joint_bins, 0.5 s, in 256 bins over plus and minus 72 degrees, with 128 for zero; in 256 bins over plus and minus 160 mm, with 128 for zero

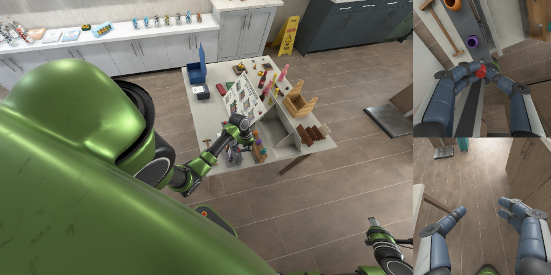R joints 41 -6 114 45 -66 68, 513 -494 307, 59 -49 -65, -64 -77 0, 57, tips 0 -38 146, 12 37 146, -12 36 146. L joints -3 6 101 32 -92 122, 503 153 221, -9 7 -99, 39 -92 -10, 7, tips 0 13 144, 12 -11 145, -12 -11 144. Torso joints 818. Base. Camera 85 43 1008, 39 34 -86, 65 -76 0

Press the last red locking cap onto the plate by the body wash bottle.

128 128 128 128 128 128 116 128 128 128 128 128 128 128 128 128 129 127 127 129 130 126 0 128 128 128 128 128 128 128 128 128 128 128 128 128
